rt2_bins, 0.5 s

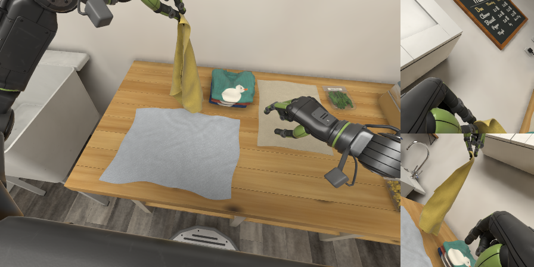R 418 -138 1038, 42 43 -80, 55 59 60, 28, tips 15 16 124, 16 76 125, 6 43 75, -10 40 66, -21 39 60. L 531 118 1241, 49 -42 -77, -48 61 -64, 0, tips 15 -37 126, 18 -50 125, 7 -45 64, -10 -43 57, -22 -42 51. Base. Head 8 56. Camera 93 10 1426, 55 8 -83, 14 -99 0

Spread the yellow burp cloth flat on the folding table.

0 114 135 131 134 122 137 181 128 128 128 128 128 128 128 128 128 128 128 128 128 128 128 103 103 138 118 127 130 255 128 128 128 128 128 128 128 128 128 128 128 128 128 128 128 128 128 128 128 128
